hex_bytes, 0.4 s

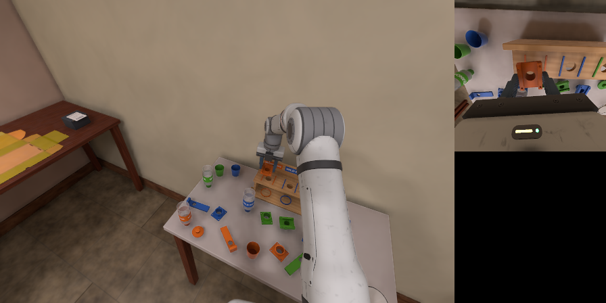R 184 666 669, -1 100 -1, 94 0 -34, 49. Base. Camera 856, 0 65 76, 100 0 0

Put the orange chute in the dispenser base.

80D88D899807801922A54800800800
